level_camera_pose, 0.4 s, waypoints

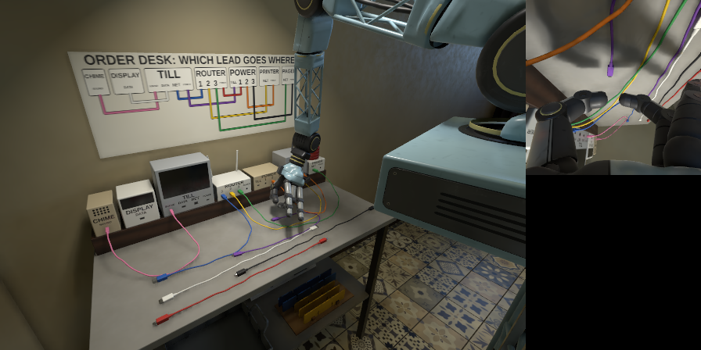R 48 493 832, -41 87 -26, 43 -6 -90, 17, tips 0 -21 158, 30 121 160, 0 19 160, -30 125 157. Base. Camera 1366, -1 40 92, 100 2 0
R512623458459587474543494410017t500500500i500500500m500500500r500500500 B500500500

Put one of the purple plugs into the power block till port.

R512640459457587477539495408017i500506494
